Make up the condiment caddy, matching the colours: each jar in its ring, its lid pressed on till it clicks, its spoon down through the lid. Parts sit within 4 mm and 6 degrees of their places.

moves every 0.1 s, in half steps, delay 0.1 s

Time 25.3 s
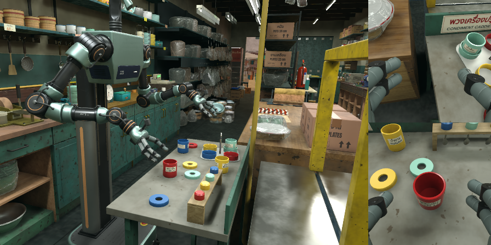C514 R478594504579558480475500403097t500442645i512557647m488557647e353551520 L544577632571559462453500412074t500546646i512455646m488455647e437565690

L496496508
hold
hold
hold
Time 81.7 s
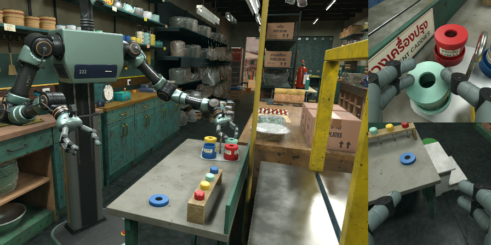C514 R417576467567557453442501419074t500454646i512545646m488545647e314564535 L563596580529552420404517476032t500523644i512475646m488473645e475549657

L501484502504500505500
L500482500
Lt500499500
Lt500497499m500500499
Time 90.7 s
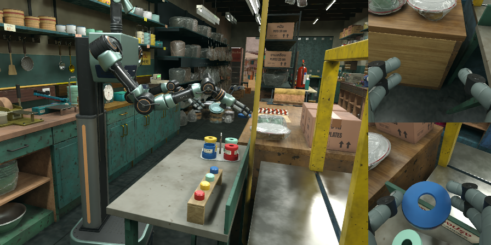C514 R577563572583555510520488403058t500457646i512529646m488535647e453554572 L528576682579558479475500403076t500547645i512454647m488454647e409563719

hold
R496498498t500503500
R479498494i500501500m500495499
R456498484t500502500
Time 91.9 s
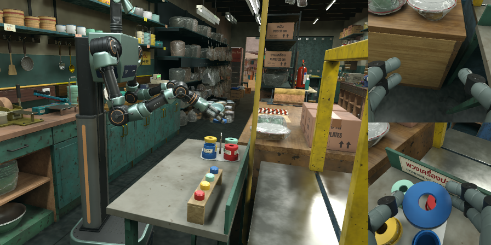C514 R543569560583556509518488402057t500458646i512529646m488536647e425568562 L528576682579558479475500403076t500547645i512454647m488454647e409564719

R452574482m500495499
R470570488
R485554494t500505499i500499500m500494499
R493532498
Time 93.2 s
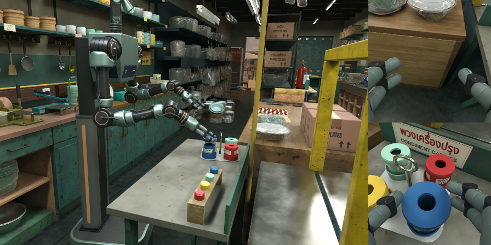C514 R534592557582556508517489402058t500457646i512530646m488535647e407570559 L528576682579558480475500403076t500547645i512454647m488454647e410564719

R498522501
R498518501
R497514500t500503500m500494499
R497512500i500501500
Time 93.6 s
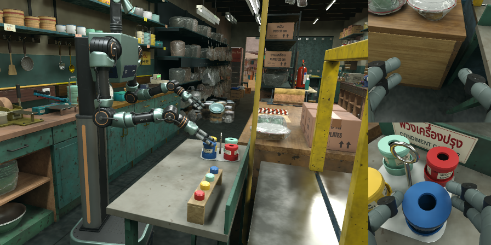C514 R534597557583556507517488402057t500457646i512529646m488535647e407570560 L528576682579558480475500403076t500547645i512454647m488454647e410564719

R499508498t500502500m500495499
hold
hold
R497498500
R497496500t500501500m500498500
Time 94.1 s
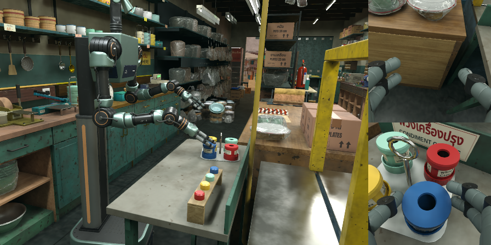C514 R534598557583556508517488402058t500457646i512529646m488535647e406570560 L528576682579558480475500403076t500547645i512454647m488454647e410564719

Rt500499500m500501500
R497494500t500498500i500502500m500502500
R494482502497496500500t500497500i500504500m500503500
R493470503492494499500t500496500i500505500m500504500
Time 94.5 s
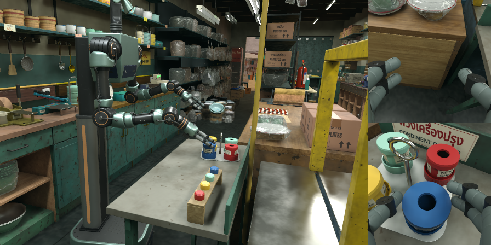C514 R533597557583556508517488402061t500455646i512530646m488537647e406570560 L528576682579558480475500403076t500547645i512454647m488454647e410564719

R493476503t500495500i500514500m500508500
Rt500498500
Rt500502500
hold
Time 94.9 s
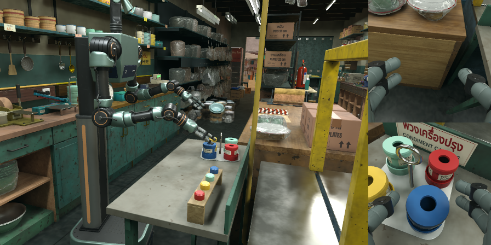C514 R533594557582556508519485403073t500451646i512541647m488543647e406570560 L528576682579558480475500403076t500547645i512454647m488454647e410564719

Rt500504500i500495500m500496500
Rt500512500i500488500m500489500
Ri500488500m500489500
Rt500511500i500488500m500488500
Rt500512500i500494500m500489500
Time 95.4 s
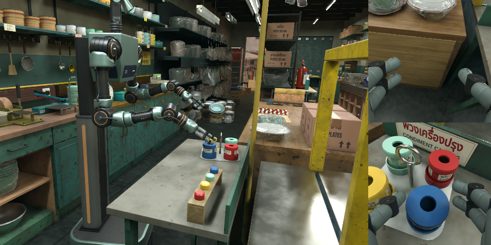C514 R533594557582556508519485403056t500462646i512535647m488536647e406570560 L528576682579558480475500403076t500547645i512454647m488454647e410564719

R499498498t500508498i500494499m500494498
Rt500503500i500497500m500497500
Rt500505499i500496500m500495499
Rt500514496i500490498m500489498
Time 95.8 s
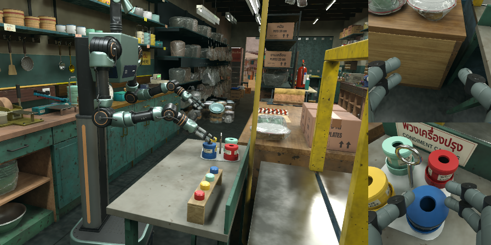C514 R533594557583556508519485403038t500472645i512528646m488527646e406570560 L528576682579558480475500403076t500547645i512454647m488454647e410564719

Rt500503500i500498500m500498500
Rt500497501m500502501
R497506500
R498516501i500502501
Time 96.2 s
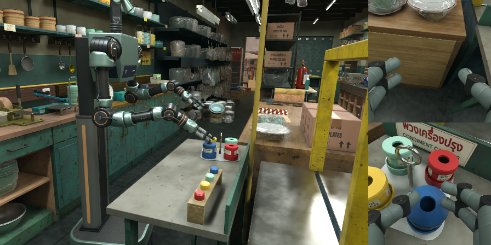C514 R533594557583556508519485403026t500479644i512523646m488522646e406570560 L528576682579558480475500403076t500547645i512454647m488454647e410564719

R497526503502500499500
R494532502
R491544502500498503500
R490552500497498505500t500498501
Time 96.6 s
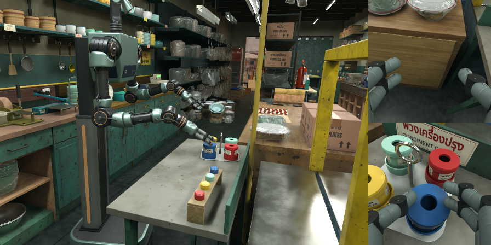C514 R533596558584554508519484403033t500475645i512525647m488526646e405570560 L528576683579557479475500403076t500547645i512454647m488454647e410563719

R492552499502502509500
R492550496509504511500t500496502
R493534495507502512500t500494502m500496501
R496516495503498513500
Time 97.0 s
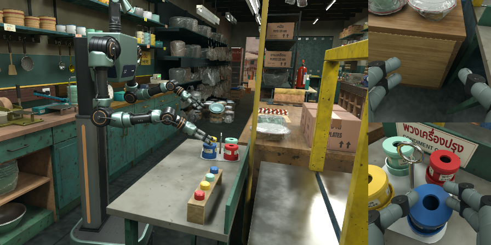C514 R533596558586551507517483403032t500477644i512525647m488529646e405570561 L527576683579557479475500403076t500547645i512454647m488454647e410564719

R499500496t500493502m500495501
R499486496m500496500
R499484498
Rt500501500m500499500
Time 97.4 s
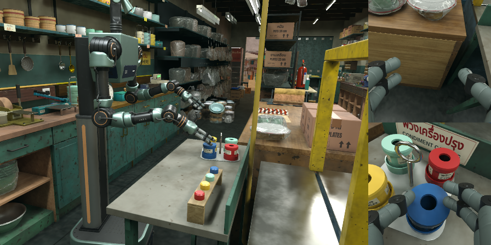C514 R533595557583556508519485403036t500471647i512525647m488525647e406571560 L529576682579558480475500403076t500547645i512454647m488454647e410564719

Rt500503499m500501500
Rm500502500
R497494497t500499499i500503500m500505500
R490476490499502498500t500489500i500512500m500513500
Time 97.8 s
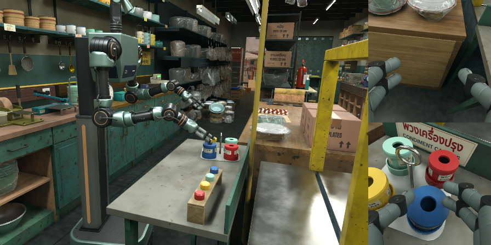C514 R533594557583556508519486403035t500472646i512525647m488524647e406570560 L528576682579558479475500403076t500547645i512454647m488454647e410564719

R480458478499506498500t500481500i500520500m500520500
R479464448498516501500t500480500i500520500m500520500
R485478414498524501500
R491490397498528501500m500507499
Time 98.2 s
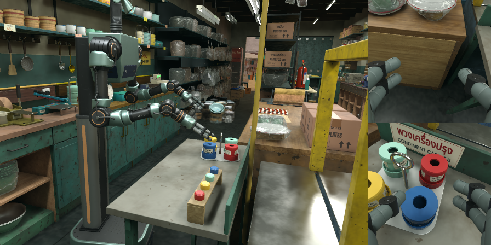C514 R530588552583556503514485402068t500456646i512542647m488542647e403570555 L528576682579558479475500403076t500547645i512454647m488454647e410564719

R494494394497530500500
R494494394497530500500
R493494395496530501500
R491492397496530501500
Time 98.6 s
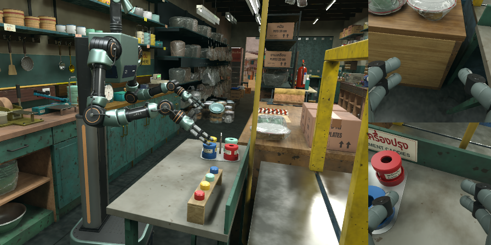C514 R528586529581556485493484402081t500450646i512548647m488549647e402565539 L528576682579558480475500403076t500547645i512454647m488454647e410564719

R493494395497532500500
R494494394498532501500
R494494397497530503500
R493494395496530501500
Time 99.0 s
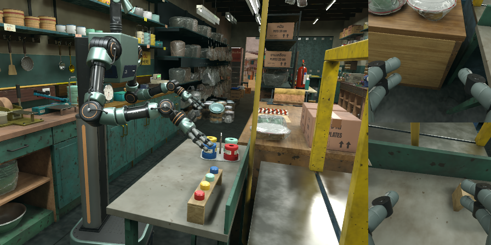C514 R527585507575557467472482406081t500450646i512548647m488549646e404560528 L528576682579558480475500403076t500547645i512454647m488454647e410564719

R494494400497530500500
R493494418498524501500
R495494437498518501500
R496496467497510500500
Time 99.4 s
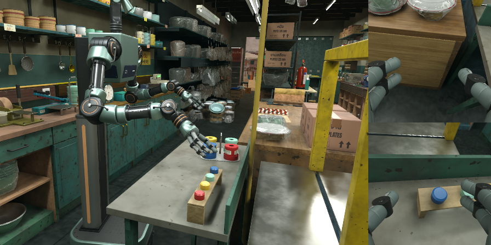C514 R526585486567557452454480413081t500450646i512548647m488549646e407555521 L528576682579558480475500403076t500547645i512454647m488454647e410564719

hold
hold
hold
hold
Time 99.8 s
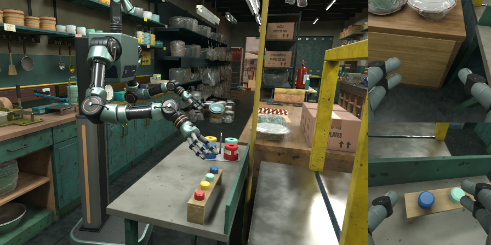C514 R525584481564556448450479416081t500450646i512548647m488549646e409554520 L528576682579558480475500403076t500547645i512454647m488454647e410564719

hold
R506518495t500510500i500492500m500491500
R514538489501500502500t500513500i500489500m500488500
R517546486i500489499m500488500
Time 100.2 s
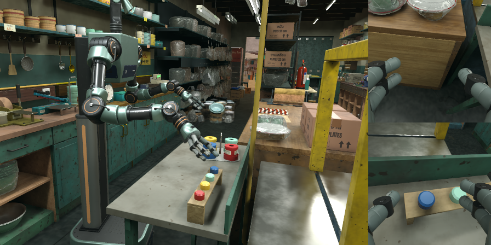C514 R526587480564556448450479416073t500454646i512545647m488545646e409555521 L528576682579558480475500403076t500547645i512454647m488454647e410564719

R517544486t500507499i500488499m500488500
R511536491t500511500i500488500m500488500
R506522495t500512500i500488500m500488500
R502510499t500512500i500488500m500488500
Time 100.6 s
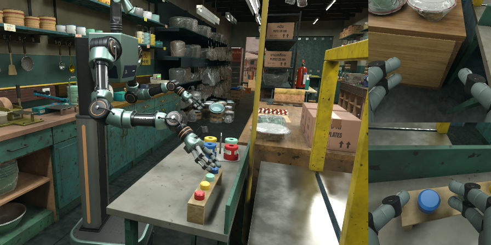C514 R530596478564557448450479416046t500467646i512531646m488530647e414557525 L528576682579558480475500403076t500547645i512454647m488454647e410564719

R500502500t500503499i500498500m500497500
Rt500512496i500491498m500490498
Rt500502500i500499500m500498500
Rt500512497i500491498m500491498
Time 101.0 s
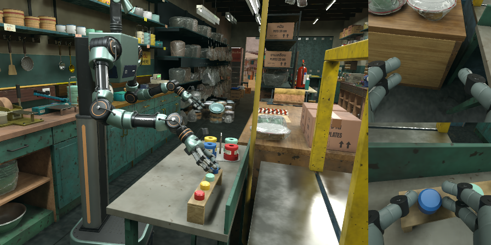C514 R530597477564557448450479416026t500478644i512522646m488522646e415558526 L528576682579558480475500403076t500547645i512454647m488454647e410564719

Rt500519493i500486495m500484494
R497492500t500520492i500485495m500482494
R497472500t500516494i500491497m500481494
R497448500t500512496i500499501m500484496
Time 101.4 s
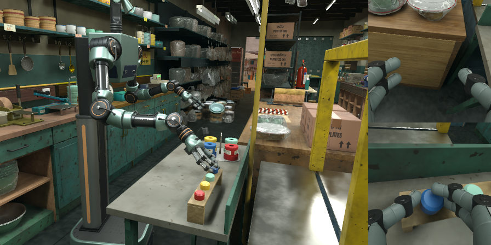C514 R530597478564557448450479416017t500482644i512510642m488523646e415557525 L528576682579558480475500403076t500547645i512454647m488454647e410564719

R497426500t500508497i500504502m500486496
R498416504t500504499i500506503m500489497
R499418521500494500500t500501500i500507503m500490498
R501430546500488500500t500500501i500507502m500492498
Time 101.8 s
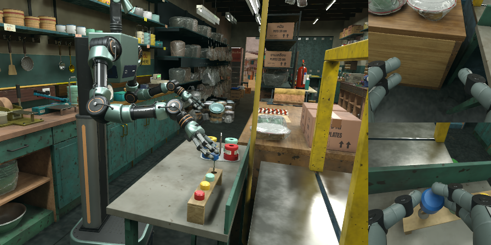C514 R530581478564557449451479415019t500481644i512512644m488524647e414554520 L528576682579558480475500403076t500547645i512454647m488454647e410564719

R501454574500482500500t500499500i500506501m500494498
R501472594500476500500i500504501
R500484605500474500500i500503501m500496499
R501486610500472500500t500503499i500501500m500496499
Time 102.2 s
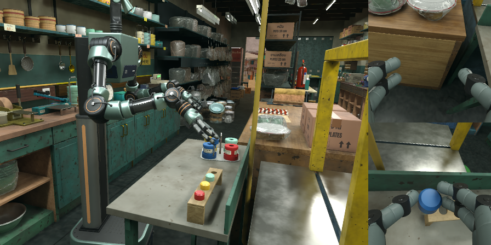C514 R531573492570557457461479410024t500478645i512518645m488522646e412554520 L528576682579558480475500403076t500547645i512454647m488454647e409564719

R501492607502472499500t500507498i500498499m500493498
R501498610502472499500t500508498i500496499m500492498
R501502607500474500500t500508498
R501504610500472500500m500491498
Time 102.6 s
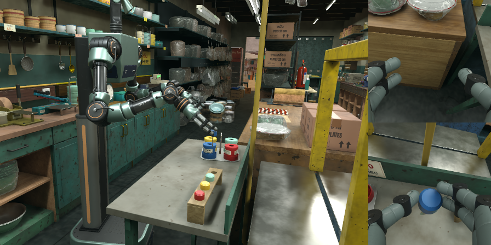C514 R532572518578557473482479404022t500479645i512516645m488522647e410560529 L528576682579558480475500403076t500547645i512454647m488454647e410564719

R501508607500472500500t500506498m500492498
R501510607500472500500t500504499i500501500m500493498
R502512604502472499500t500502500i500503501m500494499
R501514602502472499500t500501500m500495499
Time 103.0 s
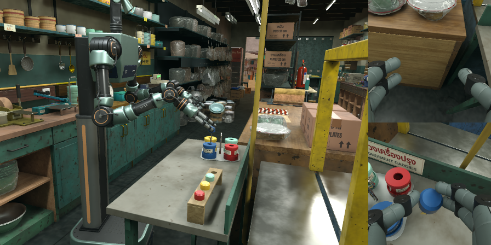C514 R533574541581557489501479402022t500479645i512515645m488522647e410567546 L528576682579558480475500403076t500547645i512454647m488454647e410564719

R501514584500478500500i500503501m500496499
R500510564500484500500t500501499
R499506534501490502500i500502500m500497499
R498502510
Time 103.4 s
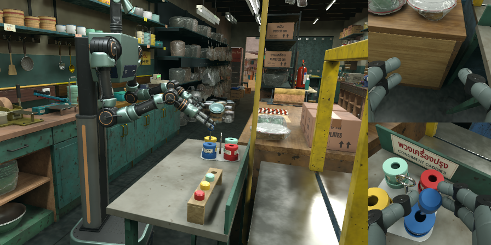C514 R533576558582557501515479403025t500478645i512518646m488522647e411570563 L528576682579558480475500403076t500547645i512454647m488454647e410564719

Rt500504499i500499500m500495499
Rt500507498i500497499m500493498
Rt500509498i500496499m500492498
Rt500507498
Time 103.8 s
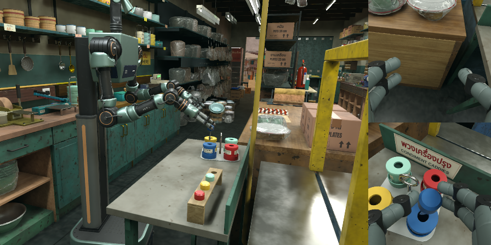C514 R533577558582557502517480403023t500479645i512517645m488522647e411570563 L528576682579558480475500403076t500547645i512454647m488454647e410564719

R498504501499500498500t500505498i500499500m500493498
R497516500t500503499i500501500m500494498
R497526500497500500500t500502500i500502501m500495499
R499530498t500502500i500503501
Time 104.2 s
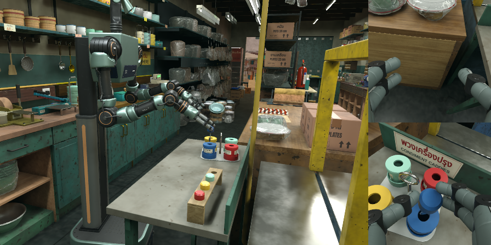C514 R533579558582557502516479404023t500479645i512516645m488522647e410570564 L528576682579558480475500403076t500547645i512454647m488454647e410564719

R499536498499500498500m500496499
R497538500t500502499
R497542500
R497544500t500501499i500501500m500497499
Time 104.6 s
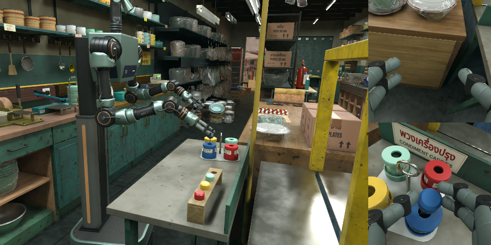C514 R533587558583556501516478404025t500478646i512518646m488522647e408571565 L528576682579558480475500403076t500547645i512454647m488454647e410564719

R497538500
R497528500t500504499m500495499
R497514500t500506498i500498499m500494498
Rt500508498i500496499m500493498
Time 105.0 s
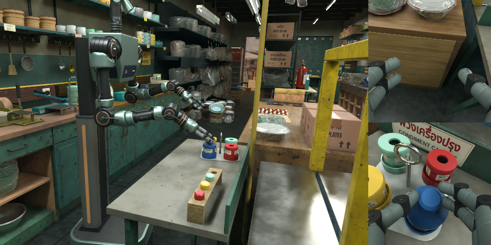C514 R533595558583556501516478404025t500478645i512519646m488522647e406571565 L528576682579558480475500403076t500547645i512454647m488454647e410564719

hold
Rt500506498i500498500
R500498500m500493498
Rt500502499m500497499
Rt500500501m500499500
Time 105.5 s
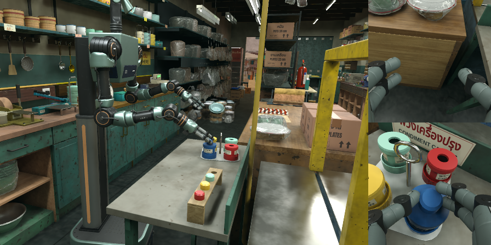C514 R533595558583556501516478404022t500479645i512516645m488522647e406571565 L528576682579558480475500403076t500547645i512454647m488454647e410564719

R497496500t500498500i500502500m500501500
Rt500497500i500504500m500503500
R492486499t500496500i500505500m500504500
R480466498t500492500i500510501m500507500
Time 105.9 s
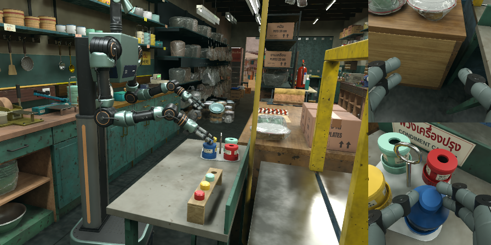C514 R533595558583556501516478404026t500477645i512517645m488524647e406571565 L528576682579558480475500403076t500547645i512454647m488454647e410564719

R472452484500504500500t500485500i500518501m500514500
R469448458501512502500t500482500i500521501m500517500
R475460430501520502500i500517500
R484478407501526502500i500510500
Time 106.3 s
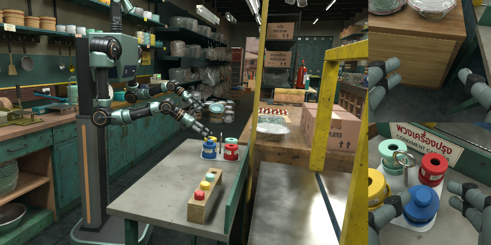C514 R528586554582557498513478403054t500463645i512533646m488536647e403570561 L528576682579558479475500403076t500547645i512454647m488454647e410564719

R491494397501530502500t500497500
R493498393501532502500
R493498395501532502500
R492498398501530502500
